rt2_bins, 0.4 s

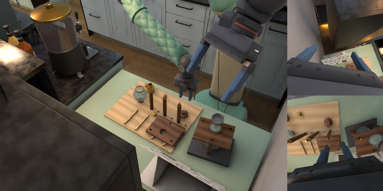R 749 49 245, 0 0 -100, -13 99 0, 39. L 1131 297 773, 56 -20 -81, -40 -91 -6, 110. Camera 1534 449 1164, -53 -46 -72, -60 80 -7

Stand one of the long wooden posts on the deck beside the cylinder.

0 125 105 104 128 128 128 164 128 127 128 128 128 128 0
